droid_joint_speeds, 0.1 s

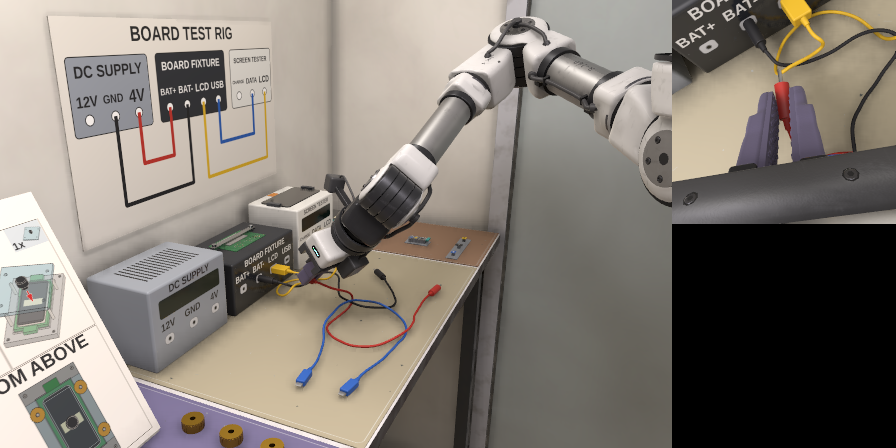R joints 38 108 -112 132 -138 75 115, 721 108 70, 70 -9 -70, -12 -99 0, 11. Torso joints 643. Base. Camera 174 731 430, 59 -74 -32, -78 -62 0

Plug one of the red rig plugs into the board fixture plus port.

[-0.01, 0.11, -0.05, -0.10, -0.11, -0.63, -0.47, 1.00, -0.001, 0.000, 0.000, 0.00]
